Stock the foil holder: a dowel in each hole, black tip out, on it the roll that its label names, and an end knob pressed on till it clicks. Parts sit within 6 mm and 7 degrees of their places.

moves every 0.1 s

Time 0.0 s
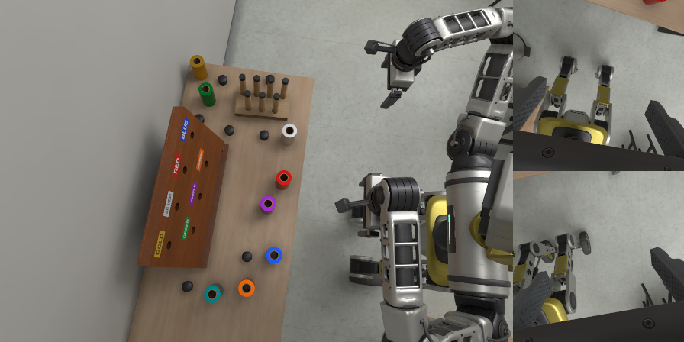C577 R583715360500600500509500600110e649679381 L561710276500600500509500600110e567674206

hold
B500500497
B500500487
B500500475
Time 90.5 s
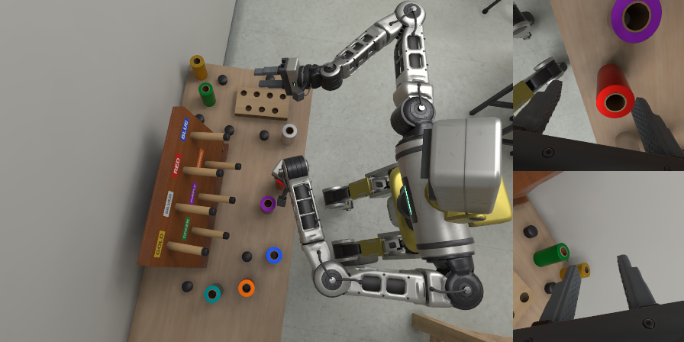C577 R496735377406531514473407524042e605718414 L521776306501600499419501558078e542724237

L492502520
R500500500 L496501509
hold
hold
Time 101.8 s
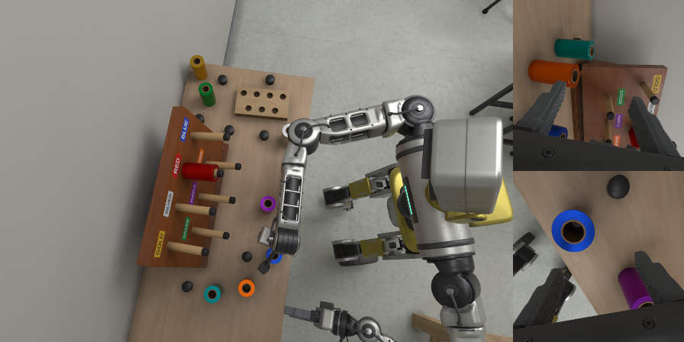C577 R509774257491600502407491535078e529726327 L518760209406531515473407525070e621721155

R501504485499500496500 L502501494
R501505485499500496500 L502501494
R501505485499500496500 L502501495
R502504484499500496500
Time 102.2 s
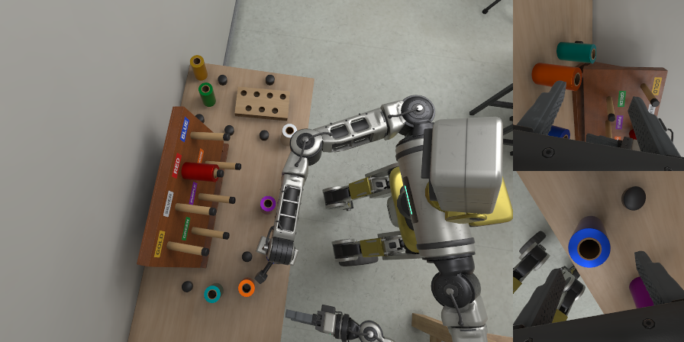C577 R510776250498600501407498535078e530727320 L519760207406531515473407525070e623719155

R502503486499500497500
R501502493
hold
R499500500
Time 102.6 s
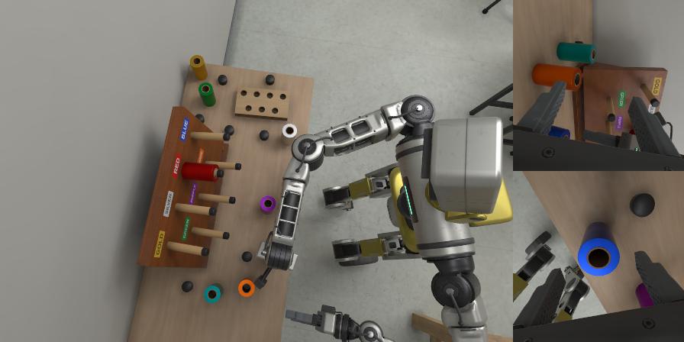C577 R510777248500600500406500535078e531727316 L519760207406531515473407525070e623719155

hold
hold
R500506500
R500514500
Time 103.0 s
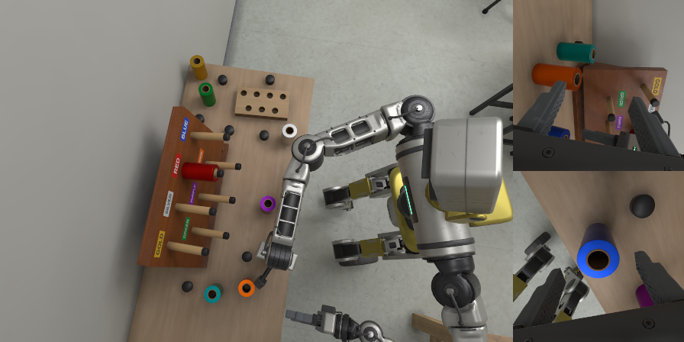C577 R510779248499600500406499535078e532728316 L519760207406531515473407525070e623719155

R500525500
R501532500
R501532500
R500528500
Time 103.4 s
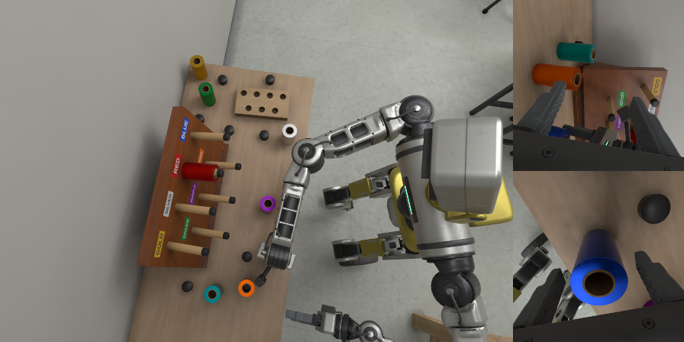C577 R510790248500600500406500535078e533734316 L519760207406531515473407525070e623719155

R500518500
R500509500
R499503500
hold
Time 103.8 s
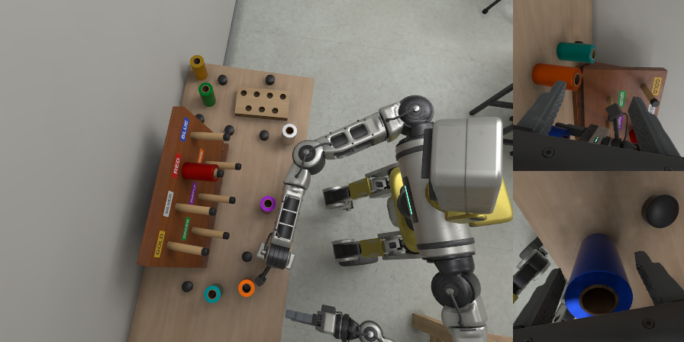C577 R510795248500600500406500535078e534737316 L519760207406531515473407525070e623719155

R500500500
R500500500500500500469
hold
hold
hold
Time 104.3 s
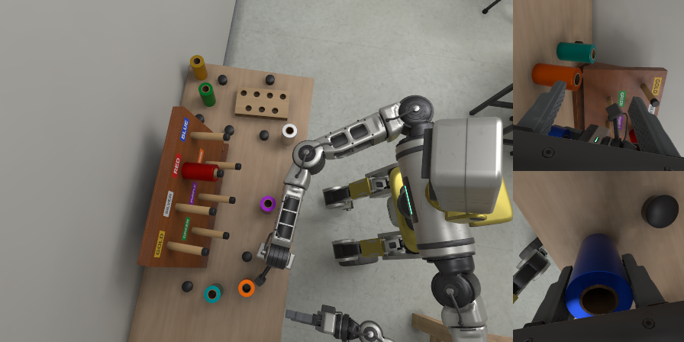C577 R510795248499600500406499535052e534737316 L519760207406531515473407525070e623719155

hold
R500500500500500499494
hold
hold
hold
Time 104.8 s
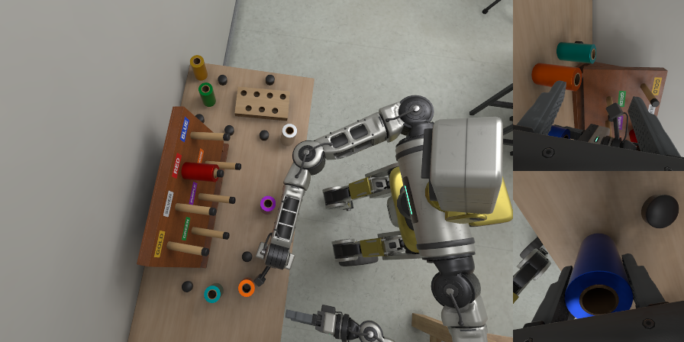C577 R510795248500600500406500535052e534737316 L519760207406531515473407525070e623719155

R501494500
R500486502500500501500
R498475507500500503500
R496467514501500506500e491482517
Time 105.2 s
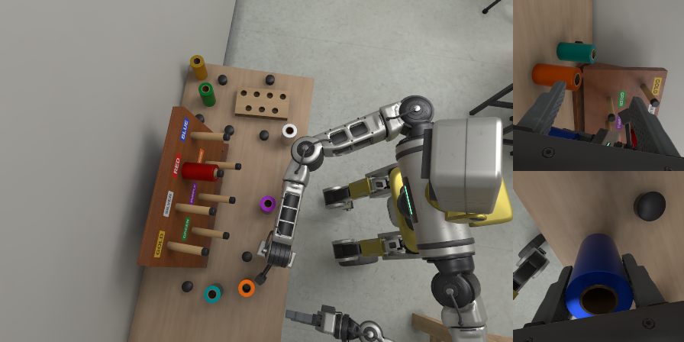C577 R510788250497600500407497535052e532734318 L519760207406531515473407525070e623719155

R493465524502500511500e489479527
R492466533503500515500e490479535
R490467539503500518500
R490468542503500519500
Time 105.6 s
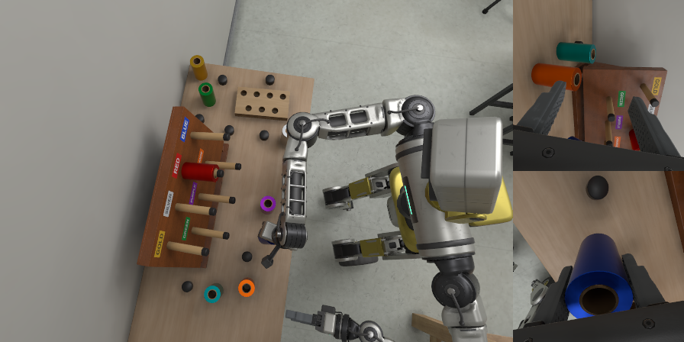C577 R506773264473596504410473535052e528725332 L519760207406531515473407525070e623719155

R490469543504500518500
R491469542504500518500
R492470543503500519500
R492471544503500519500
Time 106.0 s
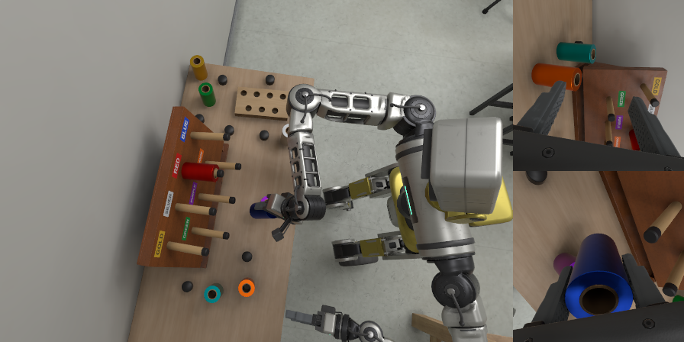C577 R502760283447584508422447533052e528718349 L519760207406531515473407525070e623719155

R492472544504500519500e507482537
R492472543504501519500e510482536
R493472543503501519500
R492472544503500519500
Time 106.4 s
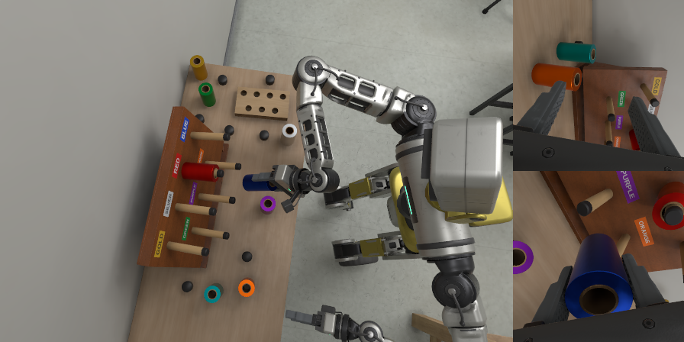C577 R498748303425565512441426530052e532711366 L519760207406531515473407525070e623719155

R492472545504500519500
R492472544504500519500
R493474542503500518500
R494476538503501517500e526498536
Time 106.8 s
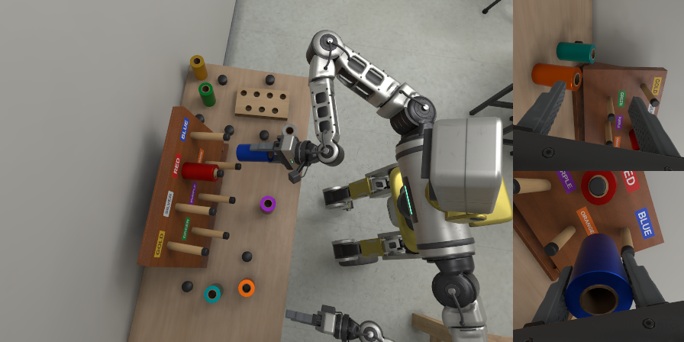C577 R495736322410541514464411526052e542709384 L519760207406531515473407525070e623719155

R496482528502501513500e521498526
R497488517501500508500
R498494508501500504500
hold
